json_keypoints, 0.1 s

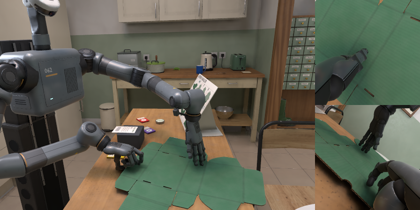R 441 -36 15, 30 6 -95, 93 20 31, 31, tips 17 14 109, 27 79 110, 6 44 74, -13 40 67. L 610 103 67, -62 22 -75, -71 23 66, 27, tips 58 -103 74, 33 -140 101, 6 -154 101, -22 -144 97. Base. Camera 829 -734 522, -34 89 -30, 94 35 -3
{"right": {"points": [405.1, -43.2, 129.7, 417.1, -41.2, 7.5, 465.1, -31.1, 23.3], "thumb": [17.2, 13.6, 108.8], "index": [26.9, 78.9, 110.1], "middle": [5.6, 44.2, 74.5], "ring": [-13.1, 40.2, 67.0]}, "left": {"points": [684.6, 76.3, 156.9, 593.4, 108.5, 82.2, 626.8, 97.6, 51.3], "thumb": [58.1, -103.2, 73.9], "index": [32.9, -139.6, 100.6], "middle": [5.6, -153.5, 100.7], "ring": [-21.9, -144.2, 97.2]}, "base": [0.0, 0.0, 0.000]}

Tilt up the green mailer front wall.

{"right": {"points": [423.3, -43.5, 126.6, 435.1, -41.4, 4.4, 483.2, -30.9, 20.2], "thumb": [17.2, 13.3, 108.8], "index": [26.6, 78.8, 110.1], "middle": [5.6, 44.1, 75.3], "ring": [-13.1, 40.2, 67.1]}, "left": {"points": [682.9, 77.9, 133.2, 588.6, 110.9, 64.8, 608.8, 103.8, 41.0], "index": [33.8, -142.4, 96.9], "middle": [5.6, -131.5, 118.7], "ring": [-21.5, -143.9, 97.4]}, "base": [0.2, 0.0, 0.000]}
